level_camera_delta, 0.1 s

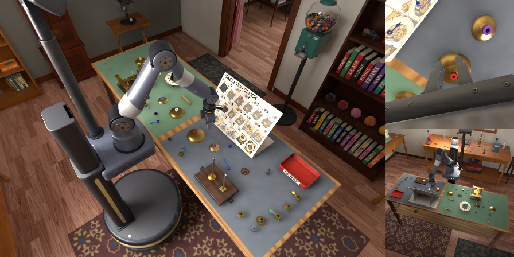R 81 1002 866, 0 100 0, 17 0 -99, 25. Base. Camera 1099, 0 77 64, 100 1 0

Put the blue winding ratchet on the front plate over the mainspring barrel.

R544504468500492500500
